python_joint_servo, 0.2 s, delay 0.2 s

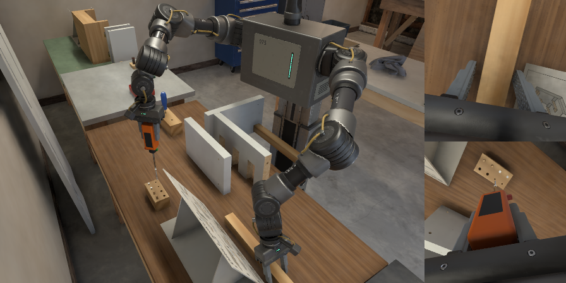R joints 109 7 -122 66 -69 29 116, 636 -142 310, 1 0 -100, 56 -83 0, 42. L joints 79 28 -127 67 -59 -11 -145, 570 416 26, 6 34 -94, 98 -18 0, 55. Torso joints 809. Base. Camera 1077 674 937, -54 -60 -59, -74 68 -1
right.servo_j([1.903, 0.114, -2.137, 1.156, -1.208, 0.505, 2.023])
right.gripper.move(0.042)
left.servo_j([1.379, 0.486, -2.216, 1.166, -1.023, -0.185, -2.537])
left.gripper.move(0.055)
torso.move(0.809)
base.move(0.000, 0.000, 0.000)

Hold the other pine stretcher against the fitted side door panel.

right.servo_j([1.905, 0.115, -2.136, 1.158, -1.209, 0.505, 2.024])
right.gripper.move(0.032)
left.servo_j([1.365, 0.484, -2.220, 1.146, -1.004, -0.185, -2.549])
